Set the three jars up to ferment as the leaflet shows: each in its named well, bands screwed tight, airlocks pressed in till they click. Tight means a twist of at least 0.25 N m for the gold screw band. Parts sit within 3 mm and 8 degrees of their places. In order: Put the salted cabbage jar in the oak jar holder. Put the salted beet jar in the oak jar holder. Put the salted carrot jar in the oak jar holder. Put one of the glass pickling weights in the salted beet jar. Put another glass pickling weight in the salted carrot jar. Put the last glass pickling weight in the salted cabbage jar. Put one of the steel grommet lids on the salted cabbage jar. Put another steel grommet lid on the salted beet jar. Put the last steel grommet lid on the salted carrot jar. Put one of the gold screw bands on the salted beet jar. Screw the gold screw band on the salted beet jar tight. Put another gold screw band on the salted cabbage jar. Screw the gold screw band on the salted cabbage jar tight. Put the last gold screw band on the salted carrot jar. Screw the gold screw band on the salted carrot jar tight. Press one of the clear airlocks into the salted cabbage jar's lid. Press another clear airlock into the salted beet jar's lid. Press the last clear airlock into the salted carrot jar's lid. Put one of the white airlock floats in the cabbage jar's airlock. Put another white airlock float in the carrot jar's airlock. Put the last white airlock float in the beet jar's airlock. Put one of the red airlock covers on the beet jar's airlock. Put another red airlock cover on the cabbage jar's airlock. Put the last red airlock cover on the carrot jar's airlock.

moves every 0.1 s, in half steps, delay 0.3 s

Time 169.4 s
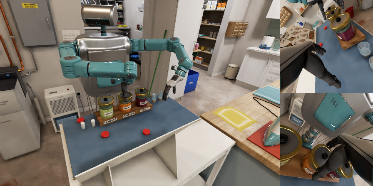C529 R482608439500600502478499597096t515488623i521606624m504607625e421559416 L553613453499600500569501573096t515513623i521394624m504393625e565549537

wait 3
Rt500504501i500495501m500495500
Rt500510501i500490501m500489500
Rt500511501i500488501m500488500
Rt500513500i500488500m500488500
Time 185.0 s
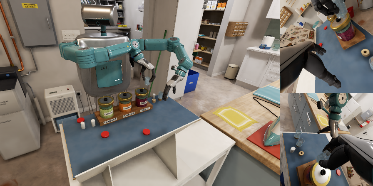C529 R514590463500600500593500462026t515526624i522567625m504567625e435549425 L553613453499600500569501573096t515513623i521394624m504393625e565549537

R412480437
R412486437500502502500e396498464
R412492437
R411498439
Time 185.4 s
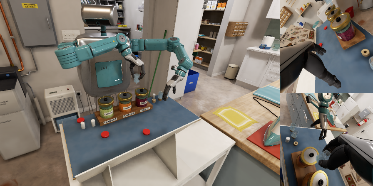C529 R497582451500600500592500461026t516526624i522567625m504567625e417547415 L553613453499600500569501573096t515513623i521394624m504393625e565549537

R411506439502502502500
R413516439
R417528441500502500500
R425540448
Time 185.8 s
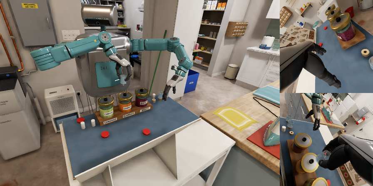C529 R478580438500600500592500461026t516526624i522567625m504567625e395548409 L553613453499600500569501573096t515513623i521394624m504393625e565549537

R448544465500502502500
R473540482
R492522494
R498508498
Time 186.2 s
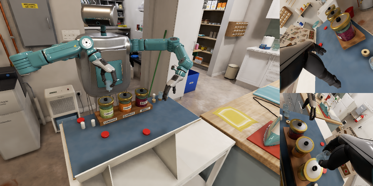C529 R460585426501600500591500459026t516526624i522567625m504567625e371555410 L553613453499600500569501573096t515513623i521394624m504393625e565549537

hold
hold
hold
hold
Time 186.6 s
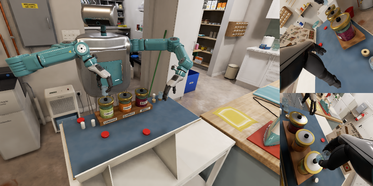C529 R457591423500600500591501459026t516526624i522567625m504567625e366558411 L553613453499600500569501573096t515513623i521394624m504393625e565549537

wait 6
R502506500t503526492i498482495m500492498
R502512500t503528490i498480493m500491497
R502514500t504529490m500490497e498500500
R500514500
R500514500t503529490
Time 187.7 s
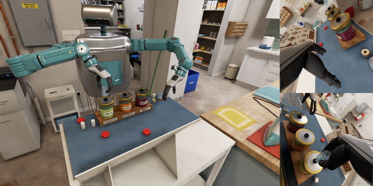C529 R457592423499600500591501459025t516526624i521567625m504567625e366558411 L553613453499600500569501573096t515513623i521394624m504393625e565549537

R500518500i499480493
R500520500
R500518500
R500516498
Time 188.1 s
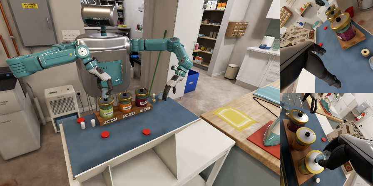C529 R457595423499600500591501459025t516526624i521566625m504566625e366558411 L553613453499600500569501573096t515513623i521394624m504393625e565549537

R500518500
R500522500
R500524500
hold
